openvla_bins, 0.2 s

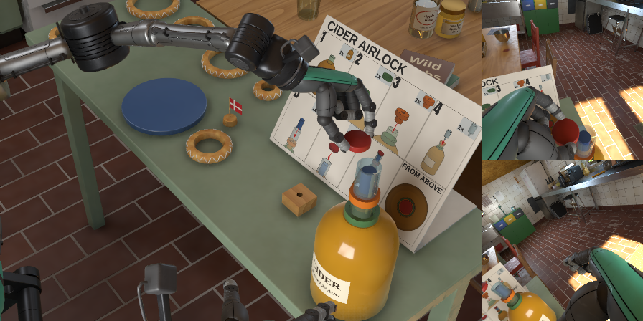R 43 161 815, 28 -27 92, 95 21 -23, 96, tips 15 -12 123, 21 106 124, 4 106 125, -13 107 122, -28 104 102. L 172 -34 1073, 35 90 25, -80 43 -42, 19, tips 15 -26 123, 15 -75 125, 6 -45 63, -10 -43 56, -22 -42 51. Camera 1061, 0 -72 -69

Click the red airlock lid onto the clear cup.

128 128 128 128 128 128 255 128 128 128 128 128 128 128 128 128 128 128 128 128 128 128 128 128 128 128 128 128 11 128 128 128 128 128 128 128 128 128 128 128 128 128 128 128
